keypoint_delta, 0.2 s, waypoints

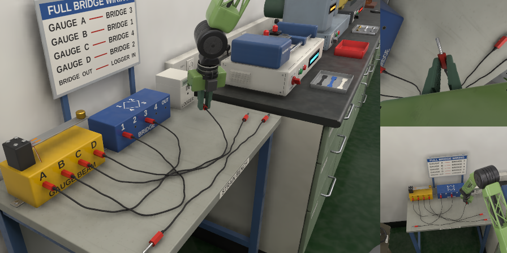R 44 476 1023, -6 99 16, 93 -1 38, 14. Base. Camera 542, 0 47 88, 100 0 0

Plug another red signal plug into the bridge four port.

R462502479499500491478501498 B500500500
